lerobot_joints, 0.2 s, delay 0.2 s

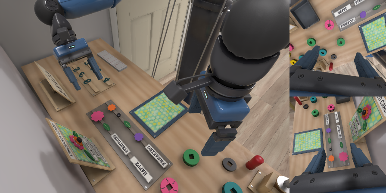R joints -3 15 77 42 -86 98, 541 -47 193, 7 67 -74, 99 -10 -1, 66. L joints 13 11 103 0 -113 123, 481 310 248, 1 0 -100, -69 -73 -1, 94. Torso joints 845. Camera 709 342 556, -50 -44 -74, -68 73 3
{"right_j1.pos": -2.6, "right_j2.pos": 14.7, "right_j3.pos": 76.8, "right_j4.pos": 41.8, "right_j5.pos": -85.6, "right_j6.pos": 97.6, "right_grip.pos": 70, "left_j1.pos": 13.3, "left_j2.pos": 10.8, "left_j3.pos": 102.6, "left_j4.pos": 0.1, "left_j5.pos": -113.0, "left_j6.pos": 123.4, "left_grip.pos": 100, "t1.pos": 845.0}

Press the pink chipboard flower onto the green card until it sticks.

{"right_j1.pos": -1.9, "right_j2.pos": 16.0, "right_j3.pos": 73.1, "right_j4.pos": 45.8, "right_j5.pos": -83.6, "right_j6.pos": 94.8, "right_grip.pos": 70, "left_j1.pos": 13.3, "left_j2.pos": 10.8, "left_j3.pos": 102.6, "left_j4.pos": 0.1, "left_j5.pos": -113.0, "left_j6.pos": 123.4, "left_grip.pos": 100, "t1.pos": 845.0}
